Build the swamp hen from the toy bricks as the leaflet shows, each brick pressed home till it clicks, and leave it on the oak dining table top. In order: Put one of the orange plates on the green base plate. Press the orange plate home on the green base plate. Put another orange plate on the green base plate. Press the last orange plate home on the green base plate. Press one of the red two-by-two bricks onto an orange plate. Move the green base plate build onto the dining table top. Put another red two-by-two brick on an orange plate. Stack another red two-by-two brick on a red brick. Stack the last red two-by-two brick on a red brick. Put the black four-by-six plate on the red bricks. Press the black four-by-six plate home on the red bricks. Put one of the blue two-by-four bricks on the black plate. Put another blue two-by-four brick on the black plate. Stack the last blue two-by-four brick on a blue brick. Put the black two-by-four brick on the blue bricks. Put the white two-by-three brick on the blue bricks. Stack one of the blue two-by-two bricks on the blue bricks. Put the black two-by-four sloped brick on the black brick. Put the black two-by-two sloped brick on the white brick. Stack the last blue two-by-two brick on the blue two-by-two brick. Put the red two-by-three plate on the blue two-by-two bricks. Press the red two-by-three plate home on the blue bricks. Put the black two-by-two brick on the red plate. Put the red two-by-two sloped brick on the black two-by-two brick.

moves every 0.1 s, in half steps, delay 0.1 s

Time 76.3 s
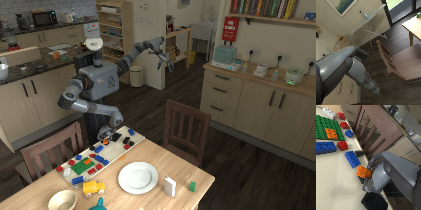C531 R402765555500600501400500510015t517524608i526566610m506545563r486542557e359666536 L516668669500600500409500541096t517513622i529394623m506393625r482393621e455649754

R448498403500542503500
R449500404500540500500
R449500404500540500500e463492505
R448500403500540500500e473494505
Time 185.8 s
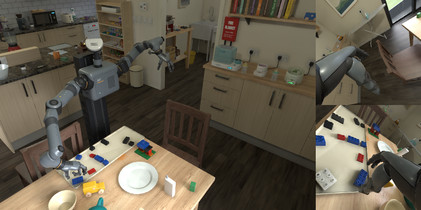C531 R377761473500600500591500542073t517502623i528591624m506592624r487540567e337680538 L516668669500600500409500541096t517513622i529394623m506393625r482393621e455649754

R501524504
R501532504
R500530500
R501526502
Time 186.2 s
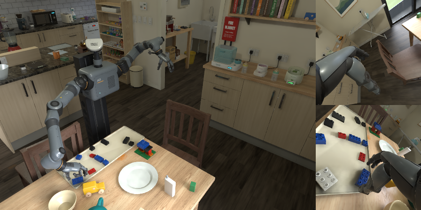C531 R377765473500600500591500542073t517502623i528591624m506592624r487540567e338683538 L516668669500600500409500541096t517513622i529394623m506393625r482393621e455649754

R500522500
R500516500
R500510500
R500506500
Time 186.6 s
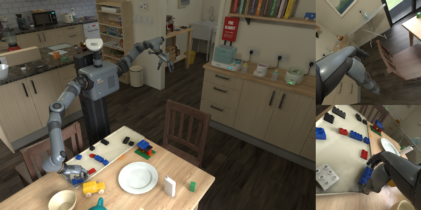C531 R377770473500600500591500542073t517502623i528591624m506592624r487540567e341686538 L516668669500600500409500541096t517513622i529394623m506393625r482393621e455649754

hold
Rt499501501m500499501
hold
Rt499505500i500496500m500497500
R497506500i499494500m500495500
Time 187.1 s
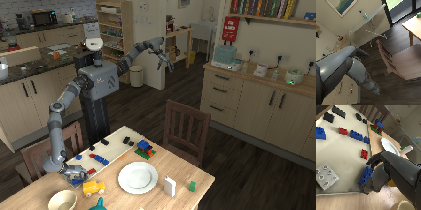C531 R377770473499600500591501541073t517502624i528591624m506591625r487540567e341686538 L516668669500600500409500541096t517513622i529394623m506393625r482393621e455649754

R496506498i499494500m500495500
Rt500506500i499494500m500495500
Rt500506500i499494500m500495500
Rt500506500i499495500m500495500
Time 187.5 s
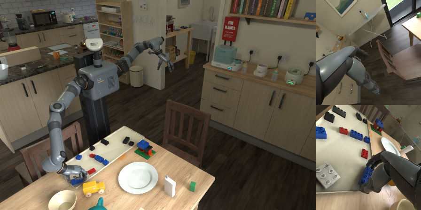C531 R376770473499600500591501541063t517505623i527583624m506585624r487540567e341686538 L516668669500600500409500541096t517513622i529394623m506393625r482393621e455649754

Rt500502500i500500501m500495500
Rt500508501i500497500m500497500
Rt501525498i499489499m500491498r500500498
R501502502t502540493i499482497m500484496r500500497
R501496502t503545491i498480497m500482495
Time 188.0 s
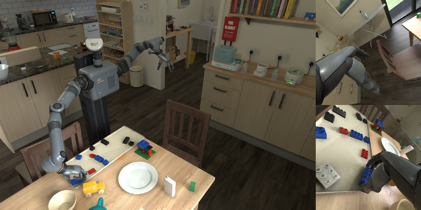C531 R376770473499600500591501541059t517506623i527581625m506582624r487540566e341686538 L516668669500600500409500541096t517513622i529394623m506393625r482393621e455649754

R500484500t504544490i498478496m500480495r500500497
R500472500r500500497
R500462503r500500497
R498460501r500500497
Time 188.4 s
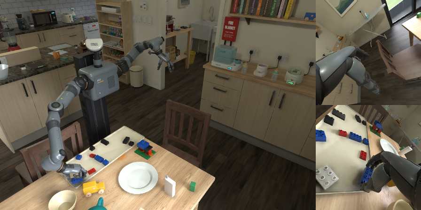C531 R376766473499600500591500542057t516508624i527581625m506582624r487540562e339684538 L516668669500600500409500541096t517513622i529394623m506393625r482393621e455649754

R500476500
R500492500r500500497
hold
R500500500
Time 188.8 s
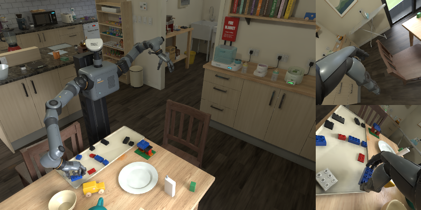C531 R376761473500600500591500542057t516508624i527581625m506582624r487540559e336681538 L516668669500600500409500541096t517513622i529394623m506393625r482393621e455649754

R504500502r500501499
R515496508500498500500
R530492517500496500500e493486501
R550488529500494500500t505543490r500501499e493476501
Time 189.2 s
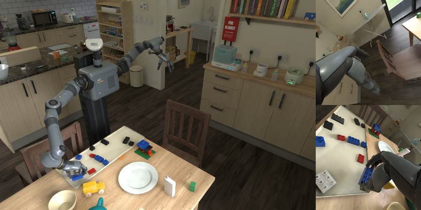C531 R379761474500600500591500542057t516508624i527581625m506582624r487541558e336681538 L516668669500600500409500541096t517513622i529394623m506393625r482393621e455649754

R567486540500492500500
R579482549500490500500
R583482550500490500500
R588480549500488500500
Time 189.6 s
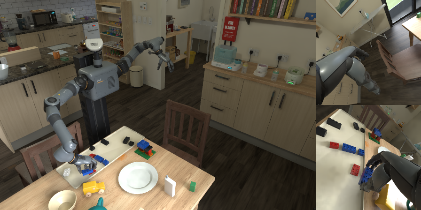C531 R394758483499600500588501548057t516508624i527581625m506582624r487542557e335676538 L516668669500600500409500541096t517513622i529394623m506393625r482393621e455649754

R589482551500488500500e521490493
R587482552502490499500
R586480551502490499500
R587480552499488498500
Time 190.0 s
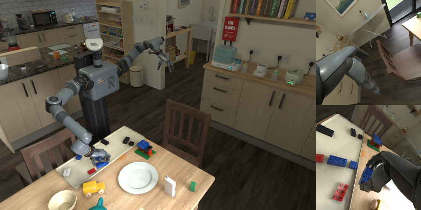C531 R413754494499600501584500555057t516508624i527581625m506582624r487542557e338674537 L516668669500600500409500541096t517513622i529394623m506393625r482393621e455649754

R586480551499488498500
R588482549500490500500e546498493
R588482549500490500500
R589482551500488500500t506543489m500479494r500501500
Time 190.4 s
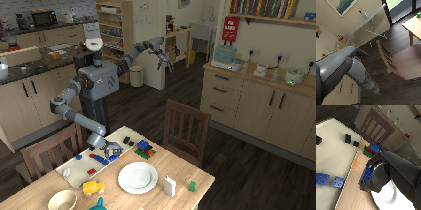C531 R432750505500600500579500562057t516508624i527581625m506582624r487542557e346675536 L516668669500600500409500541096t517513622i529394623m506393625r482393621e455649754

R587484552500488500500
R586486551499488498500
R586488551499490498500e566502505
R589492551500490500500 Le500500500
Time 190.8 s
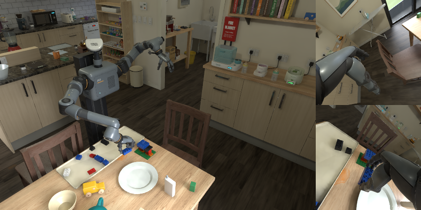C531 R452747516500600500573500569057t518508624i527581625m506582624r486543557e359677535 L516668669500600500409500541096t517513622i529394623m506393625r482393621e455649754

R589496551500490500500
R589500551500490500500
R589496551499490498500e584508526
R581500547499490498500e584506532
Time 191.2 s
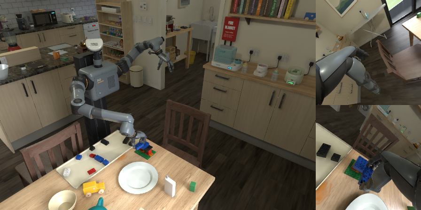C531 R471746527499600500567500574057t518508624i527581625m506582624r486543557e376679539 L516668669500600500409500541096t517513622i529394623m506393625r482393621e455649754

R569504539499490498500e579506536
R544514525
R520522512
R504516502
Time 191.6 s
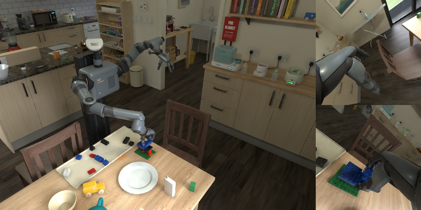C531 R484748534499600500563501578057t518508624i527581625m506582624r486543557e392680546 L516668669500600500409500541096t517513622i529394623m506393625r482393621e455649754

hold
hold
hold
R503502497500496500500
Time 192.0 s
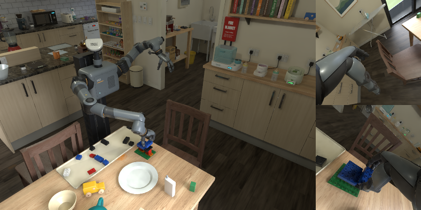C531 R484749534500600500563500578057t518508624i527581625m506582624r486543557e393682546 L516668669500600500409500541096t517513622i529394623m506393625r482393621e455649754

R503506495500494500500
R503516497t503543490
R502524499
R500522500
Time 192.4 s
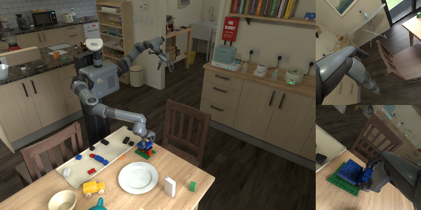C531 R485752533500600500561500579057t518508624i527581625m506582624r486543557e395683548 L516668669500600500409500541096t517513622i529394623m506393625r482393621e455649754

R498516501
R497512500
R497508500
R498506501
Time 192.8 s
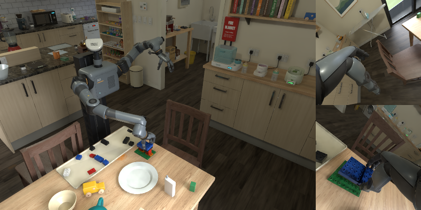C531 R485755534500600500561500579057t517508624i527581625m506582624r486543557e396685549 L516668669500600500409500541096t517513622i529394623m506393625r482393621e455649754

R498506501
hold
R500506500
hold
hold
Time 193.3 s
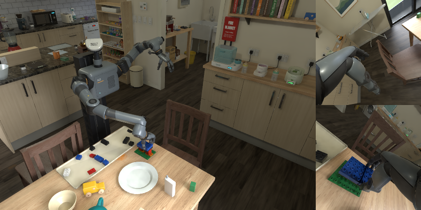C531 R484756534500600499561501579057t517508623i527581625m506582624r486543557e396685549 L516668669500600500409500541096t517513622i529394623m506393625r482393621e455649754

R498504501
R498502501503502500500
R497502500
R496502501
